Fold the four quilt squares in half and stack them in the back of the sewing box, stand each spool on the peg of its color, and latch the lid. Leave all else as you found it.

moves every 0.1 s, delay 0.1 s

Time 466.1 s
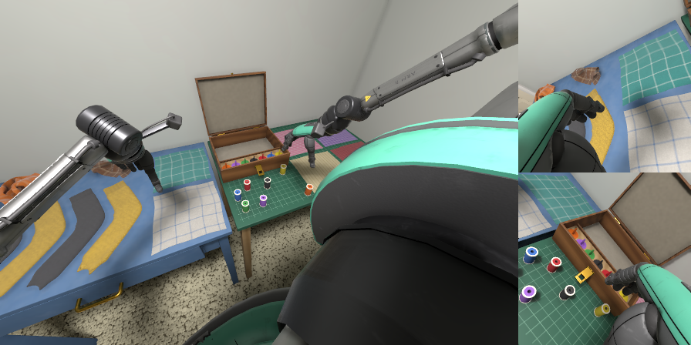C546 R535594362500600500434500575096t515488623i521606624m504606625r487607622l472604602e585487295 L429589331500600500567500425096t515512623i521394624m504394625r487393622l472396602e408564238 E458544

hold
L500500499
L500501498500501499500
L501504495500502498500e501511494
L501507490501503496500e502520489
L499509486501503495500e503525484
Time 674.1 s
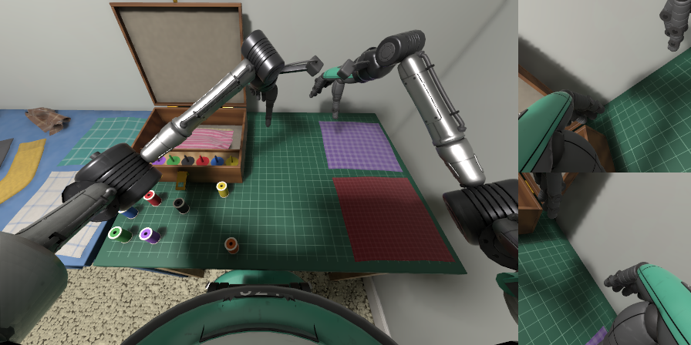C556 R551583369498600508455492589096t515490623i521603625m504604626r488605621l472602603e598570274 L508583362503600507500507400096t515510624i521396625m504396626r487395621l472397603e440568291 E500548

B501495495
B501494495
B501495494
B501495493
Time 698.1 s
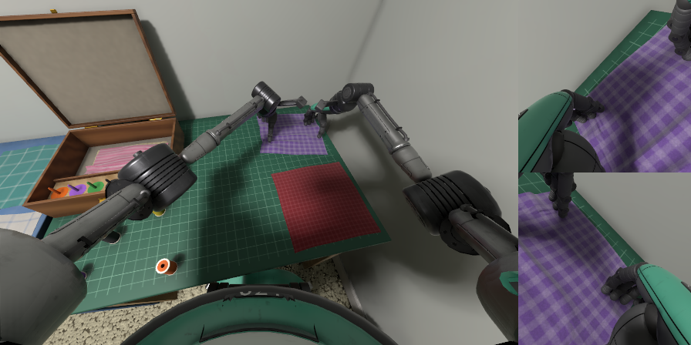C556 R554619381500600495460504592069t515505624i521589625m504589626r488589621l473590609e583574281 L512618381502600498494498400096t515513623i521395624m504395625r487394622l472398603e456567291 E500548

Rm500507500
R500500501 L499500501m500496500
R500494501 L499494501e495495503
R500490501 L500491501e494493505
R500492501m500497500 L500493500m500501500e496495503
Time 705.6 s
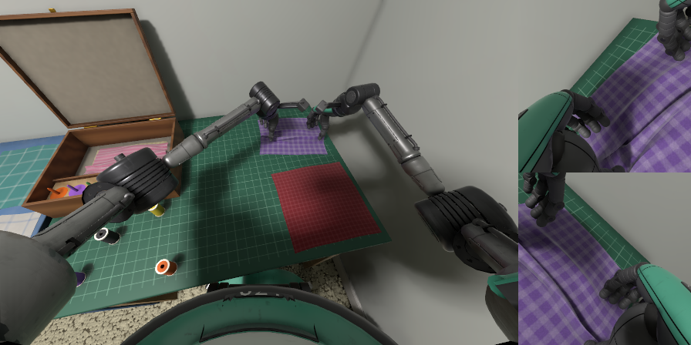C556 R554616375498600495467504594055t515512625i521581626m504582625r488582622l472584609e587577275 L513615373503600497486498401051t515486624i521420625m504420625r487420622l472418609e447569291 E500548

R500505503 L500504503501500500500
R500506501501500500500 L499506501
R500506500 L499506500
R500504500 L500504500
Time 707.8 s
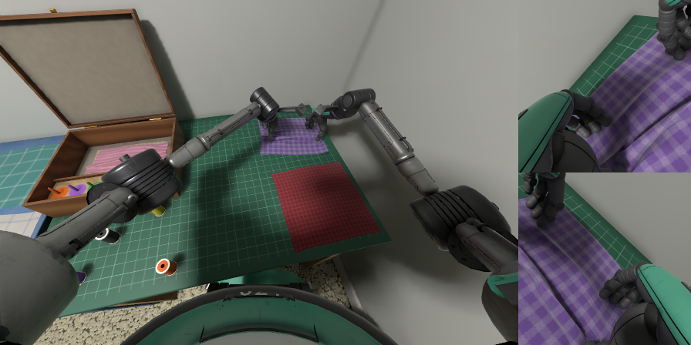C556 R554619377498600497467502594055t515511625i521582625m504582625r488582622l472584609e587578275 L513619375503600499486500401051t515486624i521420625m504420625r487420622l472418609e448570290 E500548

R500503499
Ri500500501
hold
Lm500500501
Ri500499500
hold
Rt500505500i500495500m500494500r500495500l500496500 L500503499t500494500i500505500m500505500r500506500l500504500
R500503498t500510500i500490500m500489500r500489500l500490500 L500503498t500490500i500511500m500510500r500510500l500510500
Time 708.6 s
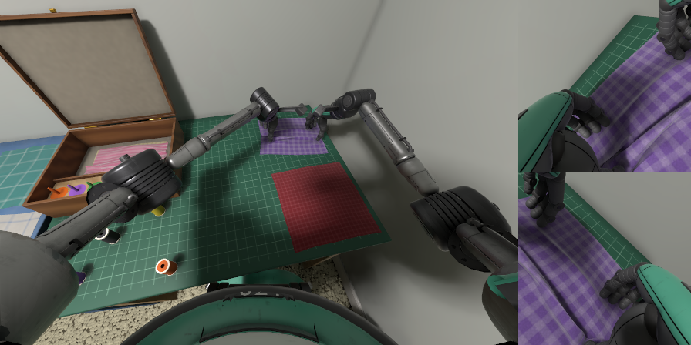C556 R554619377498600498467502594054t515512625i521581626m504582625r488581622l473583610e587578275 L513619375503600499486500401049t515485624i521421625m504421625r487421622l472419609e447570290 E500548

R500503496t500511500i500489500m500488500l500489500 L500503497t500496500i500502500m500502500r500505500l500506500
R501503495t501503499i500498499m500498499r500495500l500495500 L500503496t500492499i500503499m500504499r500504500l500505500
R502503495t501508498i500496499m500496499r500495500l500495500 L499503496t500491498i500503499m500505499r500503500l500503500
R502503496t501510498i500494499m500494499r500495500l500495500 L499503496
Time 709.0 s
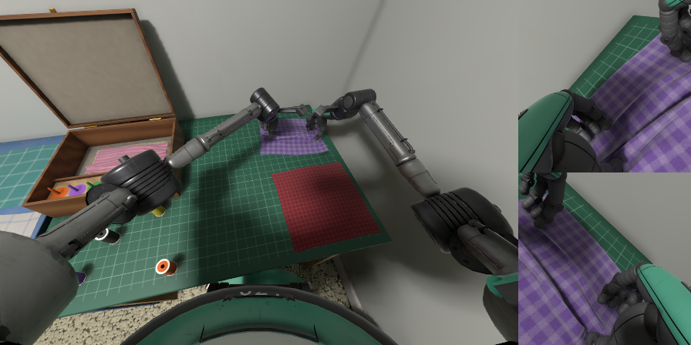C556 R554619375498600497467502594039t515521624i521573625m504577625r488572622l472574610e587578274 L514619374503600499486500401037t515477624i521427625m504422625r487428622l472426610e447570290 E500548

R502502496 L500502496m500506500l500502500
R502503496 L500503496t500497500i500503500m500505500r500502500l500502500
R502503496t500503500i500498500m500495500r500498500l500498500 Lm500505500r500502500l500502500
R502503496t500503500i500498500m500494500 L499503496t500498500i500503500m500505499r500503500l500502500
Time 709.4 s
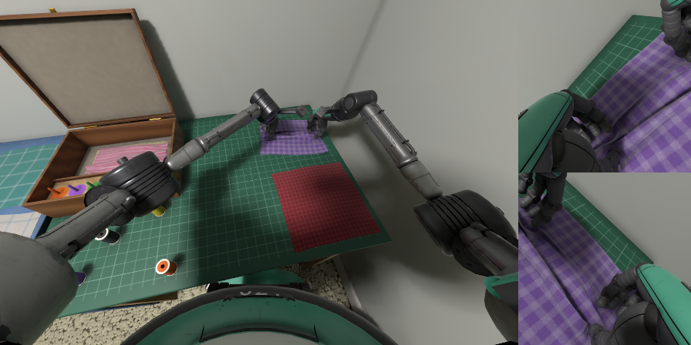C556 R554619374498600497467502594024t516530623i521566625m504574625r488567622l472569610e588578273 L513619373503600499486500401026t515470622i521431625m504426625r487431622l472429610e446571290 E500548

R502503496t500502500r500498500l500498500 L499503496499500500500t500498500i500503500m500506500l500502500
Rt500499500r500497500l500497500 Lt500497500r500502500l500503500
Li500502500m500505500r500502500
Rt499497501 Lt500500501r500502500l500503500
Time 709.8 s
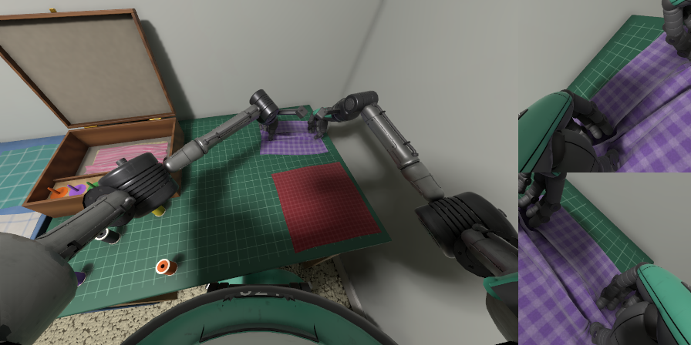C556 R554619374498600498467502594022t516531623i521564624m504572626r488563622l472565610e589579272 L513619372503600500486500401020t516466623i521434625m504430625r487435622l472433610e446571289 E500548

Rt499497501i500501501 Lt500502501r500503500
Rt500497501 Lt500503501l501502500
Rr499499500l500499500 Lr500502500l501502500
Lt500503500
Rt500499500r500499500 Lm500503500
Li500500501
Rm500495500
Rt500505499i500498499m500494499 L500503498t500496500i500502500m500504500
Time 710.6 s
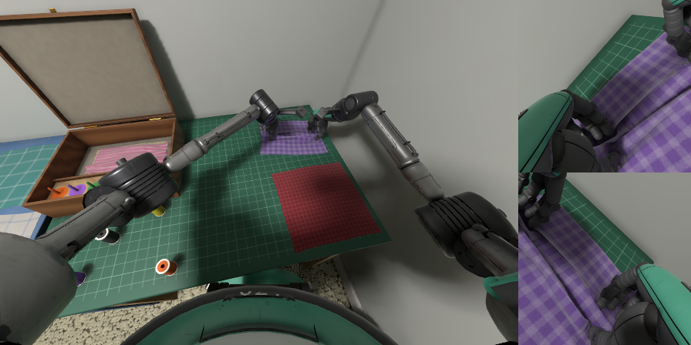C556 R554619374498600498467502594026t515527624i521565625m504572626r488562622l472564610e589579272 L513619372503600499486500401024t515471624i521434625m504431625r487438622l473436610e446571289 E500548

R502503498i500497499 Lt500495499
R502503497t500505499 L499502497i500503499m500504499r500501500
R502502497l500499500 Lt500497499m500505499l500501500
R502502497m500495500r500499500 L499502497
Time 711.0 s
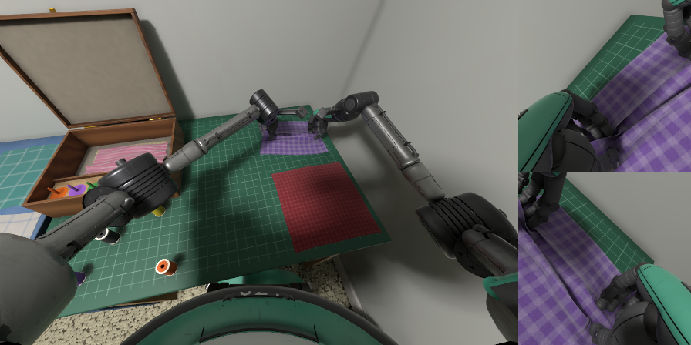C556 R554619373498600497467502594018t515533623i521563624m504569625r488562622l472564610e589579272 L513619372503600499486500401016t515466623i521436625m504434625r487439622l473436610e445572289 E500548

R502502497t500501500
R501501497t500501500i500499500 L500502498r500501500
R501502497m500496499r500499500l500499500 L500502498i500501500
R502502497t500502500i500498500 L500502497t500499500
